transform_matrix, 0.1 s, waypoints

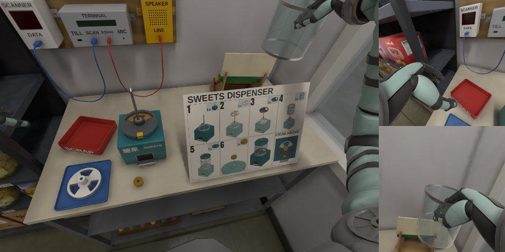R 500 -456 427, 60 24 -77, 69 -64 34, 0, tips 13 33 104, 18 43 105, 3 42 104. L 497 240 286, 40 -41 -82, -70 -71 0, 46, tips 13 -10 105, 18 -68 105, 3 -69 105. Base. Head -19 42. Camera 136 -28 568, 61 -24 -75, -32 -95 4
right matrix: 0.408 0.691 0.597 0.500 0.730 -0.639 0.241 -0.456 0.548 0.337 -0.766 0.427; gripper: 0.000; thumb: 0.013 0.033 0.104; index: 0.018 0.043 0.105; middle: 0.003 0.042 0.104
left matrix: 0.584 -0.705 0.403 0.497 -0.577 -0.709 -0.405 0.240 0.571 0.004 -0.821 0.286; gripper: 0.046; thumb: 0.013 -0.010 0.105; index: 0.018 -0.068 0.105; middle: 0.003 -0.069 0.105
base: 0.000 0.000 0.000
head: -0.332 0.733

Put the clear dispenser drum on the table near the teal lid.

right matrix: 0.371 0.719 0.588 0.499 0.753 -0.603 0.263 -0.485 0.544 0.345 -0.765 0.425; thumb: 0.017 0.067 0.082; index: 0.015 0.017 0.089; middle: 0.004 0.036 0.100
left matrix: 0.584 -0.704 0.403 0.497 -0.576 -0.710 -0.405 0.240 0.571 0.004 -0.821 0.286; thumb: 0.012 -0.010 0.104; index: 0.018 -0.069 0.105; middle: 0.004 -0.069 0.105
head: -0.329 0.733
